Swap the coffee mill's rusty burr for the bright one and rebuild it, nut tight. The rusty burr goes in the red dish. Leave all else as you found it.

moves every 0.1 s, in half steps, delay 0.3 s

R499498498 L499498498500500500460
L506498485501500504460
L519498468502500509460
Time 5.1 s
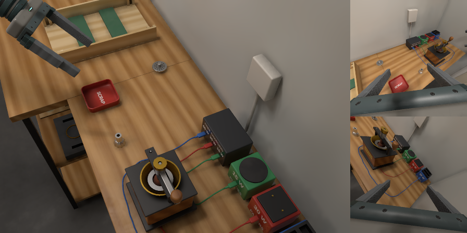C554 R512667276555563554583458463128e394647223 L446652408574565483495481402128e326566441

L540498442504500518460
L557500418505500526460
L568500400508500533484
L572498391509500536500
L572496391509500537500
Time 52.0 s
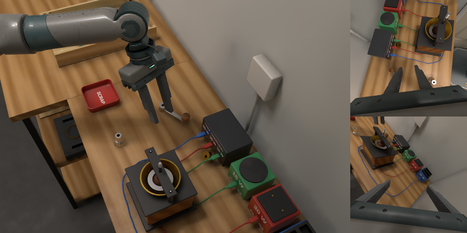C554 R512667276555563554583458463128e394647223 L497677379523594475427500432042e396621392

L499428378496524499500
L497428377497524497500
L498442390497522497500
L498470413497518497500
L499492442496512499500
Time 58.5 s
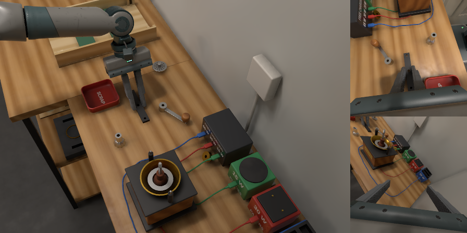C554 R512667276555563554583458463128e394647223 L478705410517592465409500458022e392617401

L499496498
L499482498
L499462496
L503438482
L507422465500498500493e475498516
L513420435500494500500
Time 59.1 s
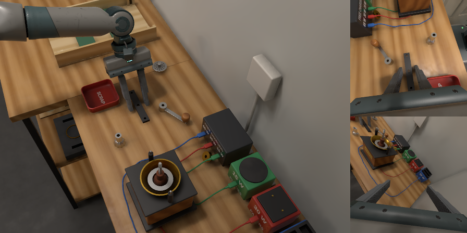C554 R512667276555563554583458463128e394647223 L478705409516592465409500458042e392617401

L519426412500492500500
L523432396500492500500
L527434391498492499500
L527436391498492499500
L525436389498492499500
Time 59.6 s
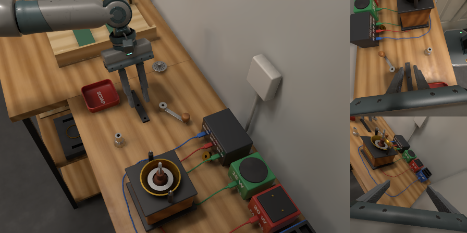C554 R512667276555563554583458464128e394647223 L480690401518592466411500455035e386618403

L524434393500492500500
L525436391499492502500
L526436393499492502500e539506463
L527436391498492499500e542504459
L527434391498490499500e544504458
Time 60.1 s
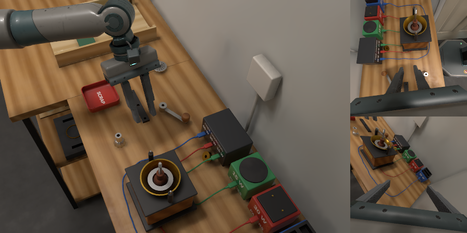C554 R512667276555563554583458463128e394647223 L486676377520592467414501450035e388623397

L525436391498490499500
L524436393500492500500
L523440396500492500500
L519462414500494500500
L513486435
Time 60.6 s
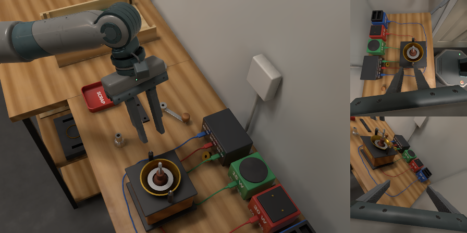C554 R512667276555563554583458463128e394647223 L492663354522592468418500443035e396624388

L507502465498498499500
L502502484
hold
hold
hold
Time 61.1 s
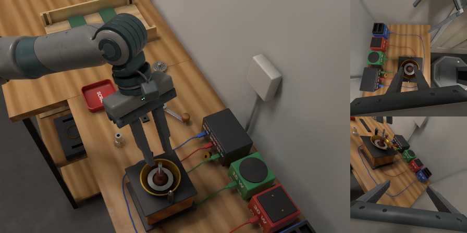C554 R512667276555563554583458463128e394647223 L496656337523592469420500440035e404625378

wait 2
L498518499
L498540499
L498560499
L498564499
L498564499e485510494
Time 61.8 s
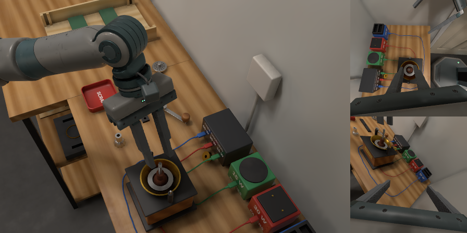C554 R512667276555563554583458463128e394647223 L496656336523592468420500440035e403625377

L498560499e485508496
L498548501
L498534499
L498516499
L498506499
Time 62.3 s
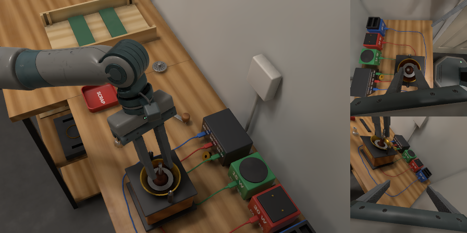C554 R512667276555563554583458463128e394647223 L496670336523592468420499440035e400628375

hold
L498498501502498501465
L498498499
hold
hold
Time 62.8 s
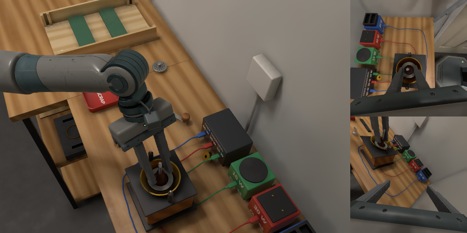C554 R512667276555563554583458463128e394647223 L496675336523592468420500440035e399629375

hold
hold
L498476499
L498454499
L498432499
L498426499
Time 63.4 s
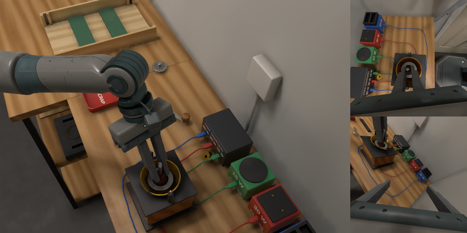C554 R512667276555563554583458463128e394647223 L496675336523592469421500439017e399629375

L498426499
L498426499
L498426499e523480514
L495426503
L484430523500496500500
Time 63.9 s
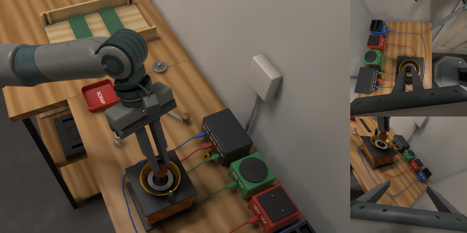C554 R512667276555563554583458463128e394647223 L496661336523592469421500439017e402626376

L469436548500492500500
L450458580500486500500
L436484603499482502500
L430510616501478502500e417512563
L430526618501476502500e409512561
